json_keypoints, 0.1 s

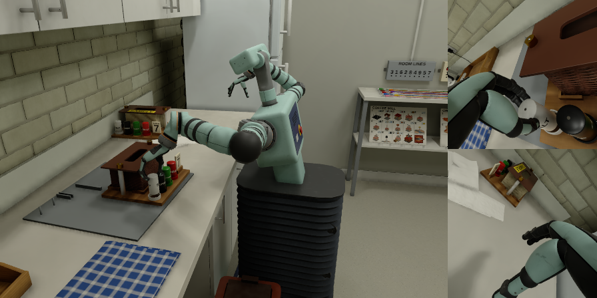R 327 -392 193, 0 0 -100, 100 0 0, 81, tips 13 -10 103, 18 89 104, 3 90 105. L 399 453 111, 3 -1 -100, -69 -73 -2, 27, tips 13 -20 104, 20 -60 105, 5 -60 105. Base. Camera -150 1392 640, 28 -88 -38, -95 -30 -1
{"right": {"points": [326.9, -392.1, 313.2, 276.3, -392.0, 193.3, 376.9, -392.0, 193.0], "thumb": [12.6, -10.4, 103.3], "index": [17.8, 89.0, 104.3], "middle": [3.4, 89.6, 105.3]}, "left": {"points": [395.5, 454.1, 230.7, 383.1, 435.8, 110.4, 415.7, 470.3, 111.2], "thumb": [12.8, -19.7, 104.2], "index": [20.1, -60.0, 105.2], "middle": [5.1, -59.7, 105.3]}, "base": [0.0, 0.0, 0.000]}

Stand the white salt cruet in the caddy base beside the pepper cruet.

{"right": {"points": [326.8, -392.1, 313.2, 276.0, -392.1, 193.4, 376.6, -392.1, 193.0], "thumb": [12.6, -10.3, 103.3]}, "left": {"points": [395.8, 454.7, 230.3, 388.5, 441.8, 110.1, 410.9, 465.5, 110.7], "thumb": [12.8, -26.7, 103.2], "index": [19.1, -56.0, 104.2], "middle": [5.1, -56.7, 104.3]}, "base": [0.0, 0.1, 0.000]}
